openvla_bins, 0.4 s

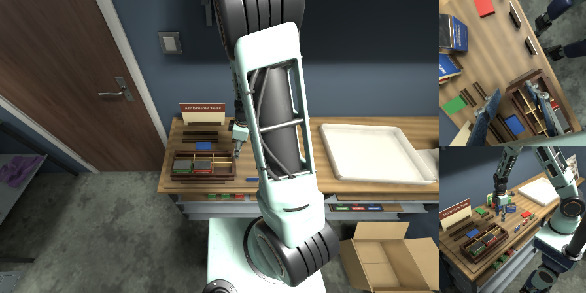R 87 11 781, 0 58 82, -26 79 -56, 65. Base. Head 0 55. Camera 1581, 0 -57 -82

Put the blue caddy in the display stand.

198 107 144 129 144 151 126 128 128 128 128 128
